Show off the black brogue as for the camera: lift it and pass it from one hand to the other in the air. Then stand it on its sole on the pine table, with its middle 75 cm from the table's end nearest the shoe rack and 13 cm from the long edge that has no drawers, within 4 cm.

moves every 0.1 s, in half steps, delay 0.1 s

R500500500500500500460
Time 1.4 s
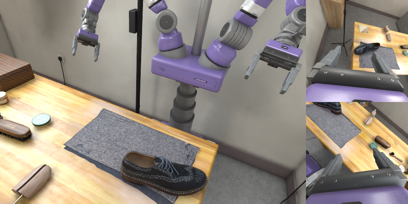C537 R426605474502562421415460466094e467508527 L588570373452562438416489554094e627490469

R501500497500498500460 L492508497500504500500
R504498494503498501460 L477522492499512498500
R507498486503496501500 L459538484500522496500
R510496483503494501461 L444552480500528494500
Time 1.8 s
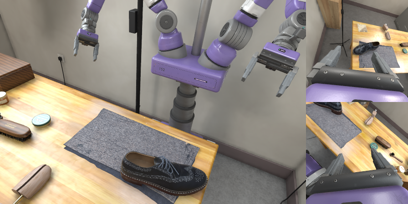C537 R426605474503562422415460465076e468508526 L584573372449562441420490559094e627490466

R511496480505492502500 L434562477500534494500
R512496478506492504500 L430564477500536494500
R515494472508490503500 L432564476497536493500
R518494471507488501500 L432564476497536493500
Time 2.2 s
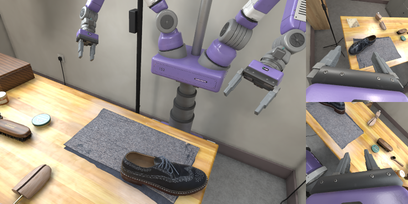C537 R429604469506565424418460459044e469506525 L570586367439565455436493577094e622494447

R518494469508488503500 L433564478500536494500
R518494469508488503500 L433564478500536494500
R519492468508488503500 L434566477500536494500
R519492468508486503500 L434566477500536494500
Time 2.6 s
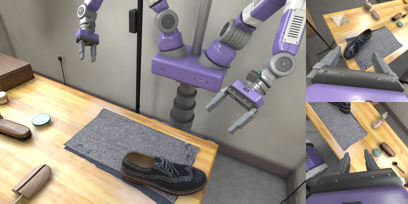C537 R432602463511570429423461449044e470504522 L556600362432568472459497591094e615503428

R518494469508486503500 L434564477499536492500
R516494470508488503500 L434564477497534493500
R515494474505490502500 L434564477498534494500
R514494477505492502500 L436564477500536494500
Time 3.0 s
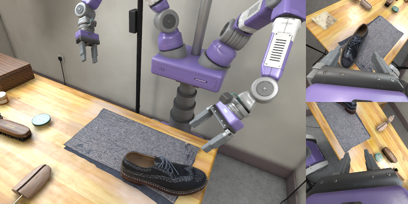C537 R436601456516574434429462440044e472503519 L542614357431571489484499599094e603516413

R509496481505492502500 L438562476499534492500
R508496484503494501500 L441560477497532493500
R506498489503496501500 L452550483498526496500
R507498491503496501500 L467534488498520496500
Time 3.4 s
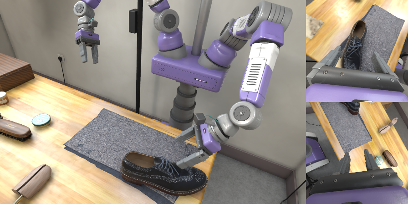C537 R438600452518576437433463436044e472503517 L529627353434575506510500600094e589533403

L484518492499512498500
L492506497
hold
hold
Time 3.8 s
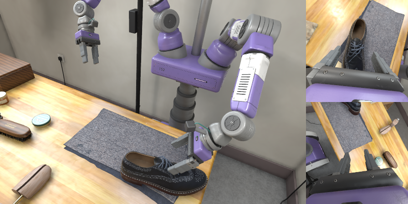C537 R439600451519577438434464435044e473502517 L525630351435575511517500599094e584541401

L500502500
L494516500
L487534499500498500500
L478552500
L474562500
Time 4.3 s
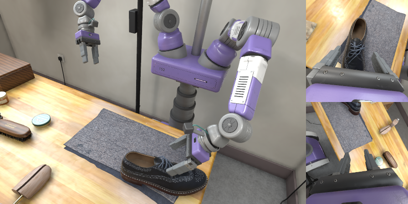C537 R439600451519576438434464435044e472502517 L524634351435575511516500599094e583544400

L472560501500498500500
L475552502
L479540502
L483530501
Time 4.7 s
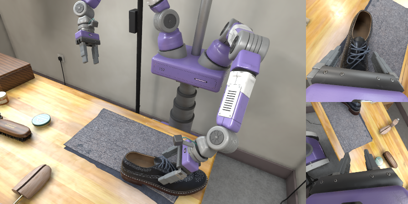C537 R439600451519577438434464435044e473502517 L519646352435575510515500599094e580554399

L491514499
L496504500
hold
L501500502500500500460
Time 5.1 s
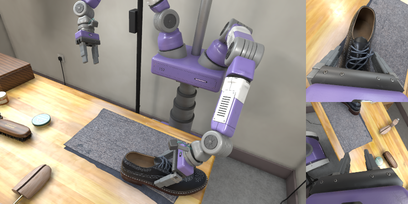C537 R439600451519577438434464435044e473502517 L516650352435575510515500599094e578558399

L500500500500500500460
L500502500500500500460
L500502500
hold
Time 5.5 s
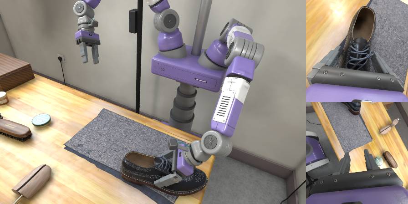C537 R439600451519576438434464435044e472502517 L516650352435575510515500599094e578559399

L500500500500500500460
L501500502500500500490
L503500501500500500490
L502500499500502500490
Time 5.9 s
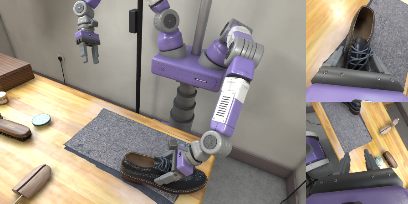C537 R439600451519576438434464435044e472502517 L516650352435575510515500599076e578558399

L501500502500502500490
L503500501500500500490
hold
hold
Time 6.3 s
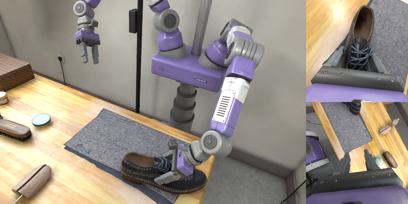C537 R439600451519576438434464435044e473502517 L516650352435575510515500599074e578558399

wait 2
R504498494 L500480500
R506498489 L501456502
R508496484500498500500 L493426505500502500500
R510494483 L487412516500504500500
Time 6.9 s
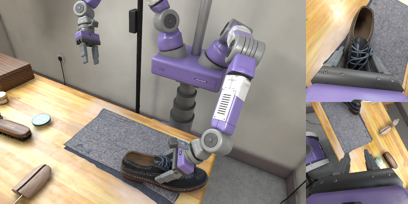C537 R440600450519577438434464435044e473502517 L516647352435576510515500599074e578555399

R512494478503498501500 L470420538501508502500
R515492472503498501500 L457436559501514502500
R517492467 L446456574501518502500
R518492465501496502500 L440466579501518502500
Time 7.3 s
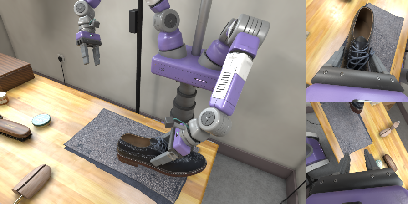C537 R442598445520577440435464433044e473502515 L511632359436576514521500598074e577541403

R520490464503496501500 L439472583501518502500
R521488461503496501500 L439472583501518502500
R521490461 L441472583501518502500
R521492461500498500500 L441474583500518500500
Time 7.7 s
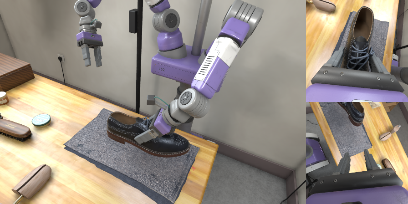C537 R446597438521578441437465431044e474501512 L500626374438575521532500595074e571533408

R518490465502496499500 L439474583500518500500
R517490467503496501500 L440472585501518502500
R516492472 L441472583501518502500
R515494474 L442472580501518502500
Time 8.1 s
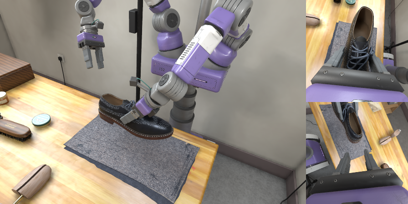C537 R450595429522579443439466429044e474501508 L485621394442575530546500589074e563529415

R511494478500498500500 L443474577501518502500
R508496484 L449478571501516502500
R508496488 L462482555500512500500
R507496491501500502500 L476486536500508500500
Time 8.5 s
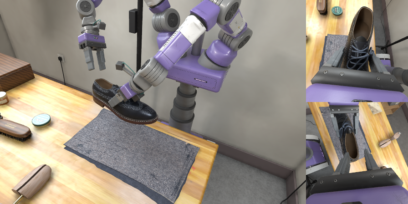C537 R453594425522579444440466428044e475502506 L473616411446575537557500582074e556527421

L489490515
hold
L500496500
hold
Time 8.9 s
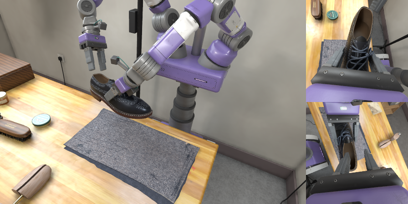C537 R453593423522580444440466428044e475501506 L470615416447575539560500580074e553527423

hold
R500500500 L502496499
R505508496499500498500
R511524489
R516542481498500496500
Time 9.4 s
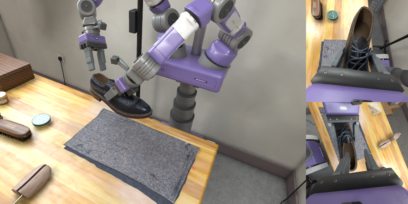C537 R454594423522580444440466428044e475502505 L470615416447575539560501580074e553527423

R517556473
R516560472498500496500
R513558473
R506548478498500501460
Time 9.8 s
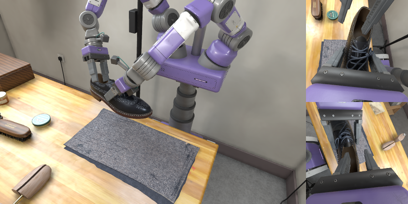C537 R457604418524579443439467428044e469507500 L470615416447575539560501580074e553527423

R504536483498500501460
R502524488500500500460
hold
hold
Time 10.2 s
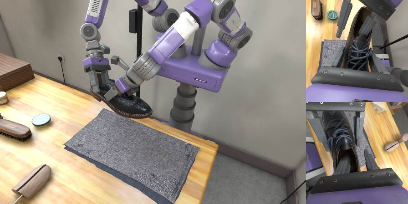C537 R458612414524578443439466428044e465513495 L470615416447575539560501580074e553527423

R500500500500502500467
hold
hold
L501496502502500499490
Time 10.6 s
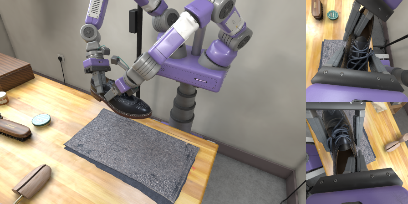C537 R458613414524578443439467428009e465513495 L469615415447575539560501580071e553527423

L502498504502500499490
L502498504503500501490
hold
hold
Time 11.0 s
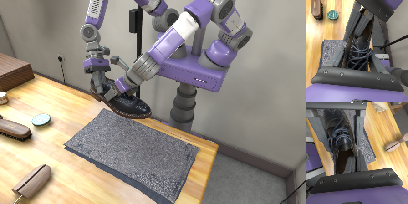C537 R458613414524578443439467428009e465513495 L469615415447575539560501580071e553527423

hold
L502500504500500500523
hold
hold
hold
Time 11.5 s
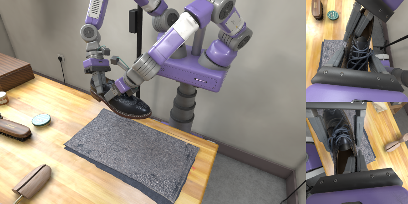C537 R458614414524578443439466428009e465513495 L469615415447575539559501580071e553527423

hold
hold
hold
hold
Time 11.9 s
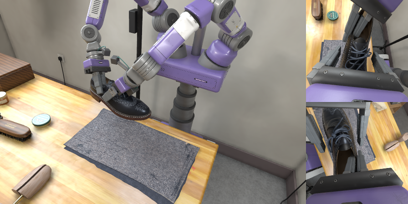C537 R458614414523579443439466429009e465513495 L469615416447575539560500580094e553527423

L506490498
L514472492
L526450485
L537434478
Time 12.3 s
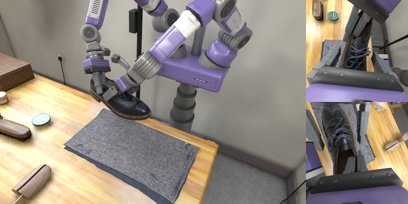C537 R458614414523579443439466429009e465513495 L471612415447575539559500580094e555525423

L547430472e536454513
L554432469e541456511
L552444474
L541460479
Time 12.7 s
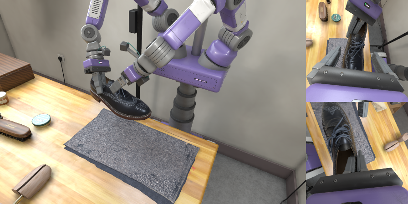C537 R458614414523579443439466429009e465513495 L480598409446575539559501580094e563516425

L525478487
hold
hold
hold
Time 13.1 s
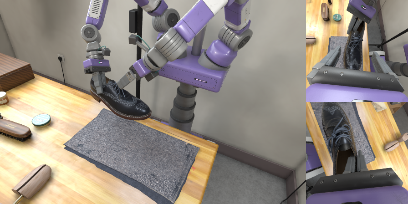C537 R458614414523579443439466429009e465513495 L486592406447575539559500580094e568512426

R484498513499502498500
R462502529499508498500
R437506546499514498500
R423508555499516498500
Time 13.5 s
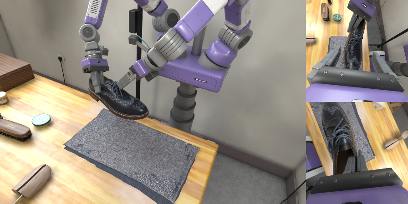C537 R456614415522579442438466429009e464514497 L486592406447575539560500580094e567512426

R415508561500518500500
R413510562500518500500
R411510563500518500500
R412512564500518500500
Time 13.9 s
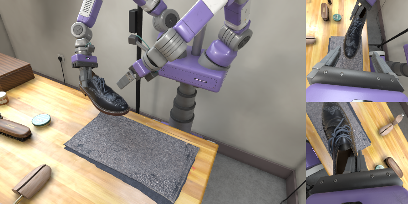C537 R437617428514579440429465439009e461515503 L486592406447575539560500580094e567512426

R412510564500520500500
R412510564499520498500
R411510563499520498500
R411512563500518500500
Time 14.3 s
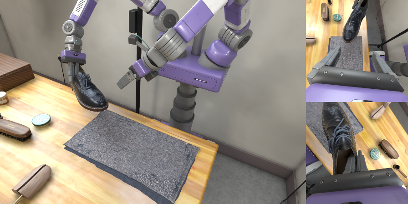C537 R418620442505579439421465449009e457519509 L486592406447575539560500580094e567512426

R415518561500518500500
R420528559500518500500
R434548549500514500500
R448564537500512500500e467564516
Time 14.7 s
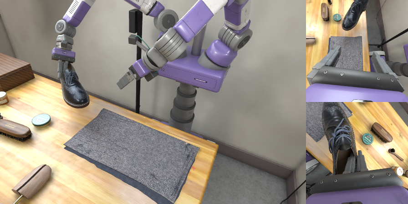C537 R399624455496579439416465459009e452527512 L486592406447575539560500580094e567512426

R468576522
R484578513499504498500
R498564505
R503544501
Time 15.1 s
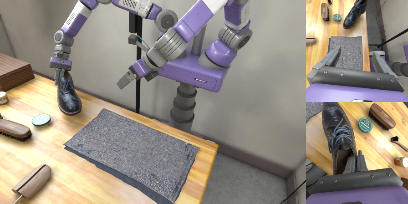C537 R391640460492580440414465464009e446541514 L486592406447575539560500580094e567512426

R503526501
R502518499
R502512499
R502508499
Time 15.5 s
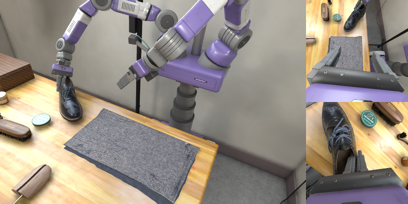C537 R391648461492580440414465464009e444547514 L486592406447575539560500580094e567512426

hold
hold
hold
hold
R501500502499500498535
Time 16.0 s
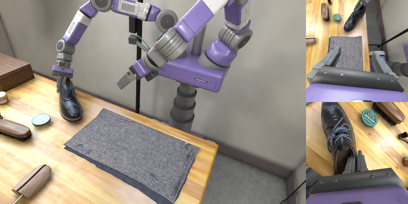C537 R391649460492580440414464464009e444548514 L486592406447575539560500580094e567512426

hold
hold
hold
hold
hold
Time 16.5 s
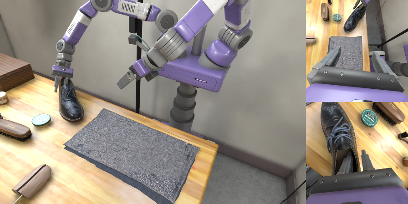C537 R391649461493579440413465464036e444548514 L486592406447575539560500580094e567512426

R503496501
R506478508
R508456518
R512434530
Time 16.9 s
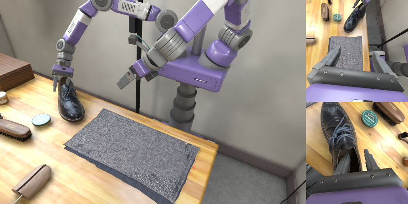C537 R391648461493579440413465464044e444546514 L486592406447575539560500580094e567512426

R514418540
R514412549
R512418549
R509436542
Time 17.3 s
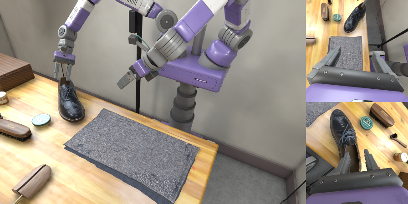C537 R394631469492579440413465465044e449532519 L486592406447575539560500580094e567512426

R505458528
R503480514
R502494504
hold
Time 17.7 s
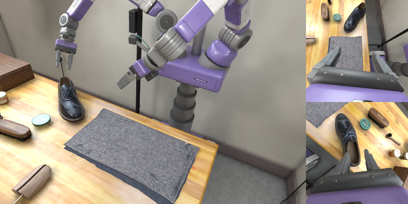C537 R395622476493579440413465464044e454524522 L486592406447575539560500580094e567512426

hold
hold
hold
R500500500
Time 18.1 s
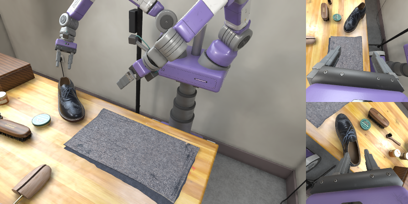C537 R395621476493579440413465464044e454524522 L486592406447575539560500580094e567512426

hold
hold
hold
hold
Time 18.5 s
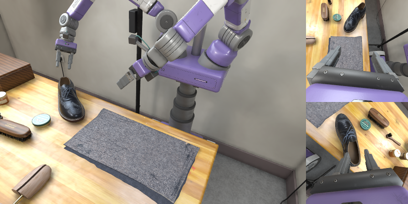C537 R395621476493579440413465464044e454524522 L486592406447575539560500580094e567512426

done
